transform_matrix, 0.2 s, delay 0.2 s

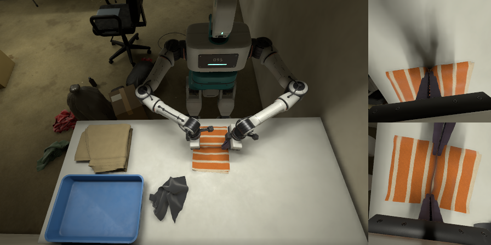R 508 -104 835, 1 11 -99, 100 1 1, 2. L 509 47 837, 0 -25 -97, 100 0 0, 3. Base. Camera 911 -115 1869, -48 -6 -88, -3 100 -5
right matrix: -0.008 1.000 0.006 0.508 0.994 0.007 0.110 -0.104 0.110 0.007 -0.994 0.835; gripper: 0.002
left matrix: 0.000 1.000 0.002 0.509 0.969 0.001 -0.249 0.047 -0.249 0.002 -0.969 0.837; gripper: 0.003
base: 0.000 0.000 0.000

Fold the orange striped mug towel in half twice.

right matrix: -0.007 1.000 0.001 0.509 0.995 0.007 0.103 -0.104 0.103 0.002 -0.995 0.846; gripper: 0.000
left matrix: 0.000 1.000 0.000 0.509 0.969 0.000 -0.246 0.049 -0.246 0.000 -0.969 0.847; gripper: 0.000
